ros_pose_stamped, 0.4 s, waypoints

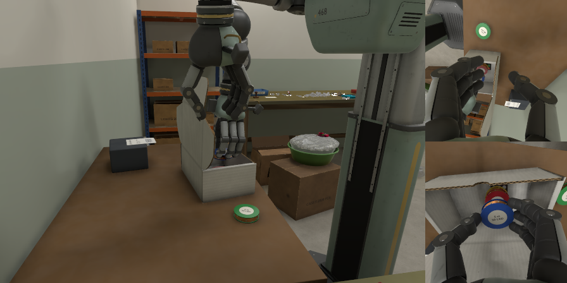R 439 -22 100, 12 -1 -99, -1 100 -1, 50, tips 0 -33 144, 23 26 145, 0 36 147, -23 29 146. L 524 154 245, -9 -18 -98, 100 0 -9, 40, tips 0 30 145, 23 -28 146, 0 -28 146, -23 -28 146. Base. Camera 693 623 340, -31 -90 -30, -95 33 1
right_pose: {position: {x: 0.4391, y: -0.0224, z: 0.0999}, orientation: {x: -0.006, y: 0.998, z: -0.003, w: 0.059}}
right_gripper: {position: 0.0505}
right_thumb: {thumb_x: 0.0000, thumb_y: -0.0327, thumb_z: 0.1444}
right_index: {index_x: 0.0230, index_y: 0.0265, index_z: 0.1452}
right_middle: {middle_x: 0.0000, middle_y: 0.0355, middle_z: 0.1467}
right_ring: {ring_x: -0.0230, ring_y: 0.0287, ring_z: 0.1458}
left_pose: {position: {x: 0.5239, y: 0.1538, z: 0.2453}, orientation: {x: 0.700, y: 0.707, z: -0.094, w: 0.033}}
left_gripper: {position: 0.0396}
left_thumb: {thumb_x: 0.0000, thumb_y: 0.0297, thumb_z: 0.1448}
left_index: {index_x: 0.0230, index_y: -0.0280, index_z: 0.1464}
left_middle: {middle_x: 0.0000, middle_y: -0.0276, middle_z: 0.1465}
left_ring: {ring_x: -0.0230, ring_y: -0.0281, ring_z: 0.1465}
base: {forward: 0.0000, left: 0.0000, turn_left: 0.000}

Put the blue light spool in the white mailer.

right_pose: {position: {x: 0.4395, y: -0.0226, z: 0.0655}, orientation: {x: -0.003, y: 0.998, z: 0.000, w: 0.059}}
right_gripper: {position: 0.0365}
right_thumb: {thumb_x: 0.0000, thumb_y: -0.0227, thumb_z: 0.1424}
right_index: {index_x: 0.0230, index_y: 0.0265, index_z: 0.1458}
right_middle: {middle_x: 0.0000, middle_y: 0.0230, middle_z: 0.1447}
right_ring: {ring_x: -0.0230, ring_y: 0.0253, ring_z: 0.1451}
left_pose: {position: {x: 0.5240, y: 0.1538, z: 0.2453}, orientation: {x: 0.699, y: 0.708, z: -0.093, w: 0.033}}
left_gripper: {position: 0.0393}
left_thumb: {thumb_x: 0.0000, thumb_y: 0.0301, thumb_z: 0.1451}
left_index: {index_x: 0.0230, index_y: -0.0275, index_z: 0.1466}
left_middle: {middle_x: 0.0000, middle_y: -0.0275, middle_z: 0.1468}
left_ring: {ring_x: -0.0230, ring_y: -0.0292, ring_z: 0.1464}
base: {forward: 0.0004, left: 0.0007, turn_left: 0.001}
